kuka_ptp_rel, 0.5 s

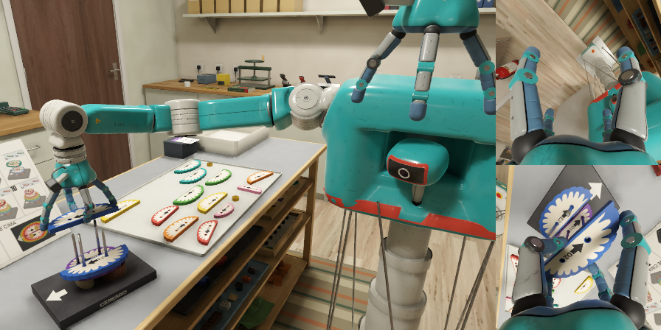R joints 38 76 -18 61 -106 101 -87, 433 -650 176, 0 -1 -100, -27 -96 1, 46, tips 0 -30 121, 75 0 122, 0 29 121, -77 0 121. L joints 123 19 -62 54 -69 114 -20, 418 -18 477, 0 0 -100, 0 -100 0, 126, tips 0 73 123, 73 0 123, 0 -73 123, -73 0 123. Torso joints 435. Base. Camera 895 -16 550, -84 -41 -35, -44 90 1

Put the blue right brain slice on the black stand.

R: PTP_REL {A1 -1.33, A2 -0.82, A3 -0.30, A4 0.44, A5 -0.11, A6 -1.66, A7 0.51}
R: GRIP(31.0)
R: SET_middle({middle_x 0.0, middle_y -0.4, middle_z -1.2})
L: PTP_REL {A1 -0.01, A2 0.03, A3 0.01, A4 0.06, A5 0.01, A6 -0.01, A7 0.03}
